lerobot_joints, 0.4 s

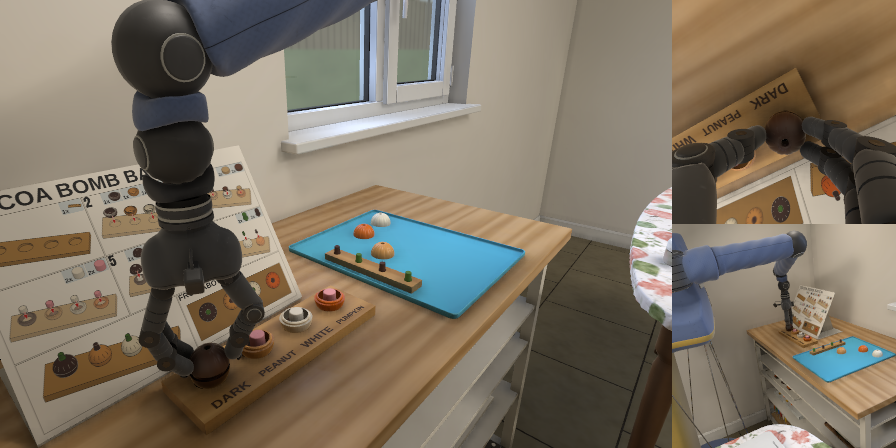R joints 95 -14 -113 83 -67 8 117, 634 329 63, 0 -1 -100, 34 94 -1, 38, tips 0 -31 177, 15 29 178, -15 30 178. Torso joints 765. Base. Camera 173 450 415, 76 -54 -37, -58 -81 -1
{"j1.pos": 95.3, "j2.pos": -14.0, "j3.pos": -112.8, "j4.pos": 83.0, "j5.pos": -67.2, "j6.pos": 7.5, "j7.pos": 117.5, "grip.pos": 25, "thumb_x.pos": 0.0, "thumb_y.pos": -31.2, "thumb_z.pos": 176.9, "index_x.pos": 15.2, "index_y.pos": 29.3, "index_z.pos": 178.0, "middle_x.pos": -15.2, "middle_y.pos": 29.9, "middle_z.pos": 178.3, "t1.pos": 765.3, "forward.pos": 0.0, "left.pos": 0.0, "turn_left.pos": 0.0}

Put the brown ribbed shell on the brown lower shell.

{"j1.pos": 94.7, "j2.pos": -14.1, "j3.pos": -113.1, "j4.pos": 82.7, "j5.pos": -66.9, "j6.pos": 7.0, "j7.pos": 117.3, "grip.pos": 26, "thumb_x.pos": 0.0, "thumb_y.pos": -32.7, "thumb_z.pos": 176.9, "index_x.pos": 15.2, "index_y.pos": 31.0, "index_z.pos": 178.1, "middle_x.pos": -15.2, "middle_y.pos": 31.5, "middle_z.pos": 178.2, "t1.pos": 765.3, "forward.pos": 0.0, "left.pos": -0.1, "turn_left.pos": 0.0}
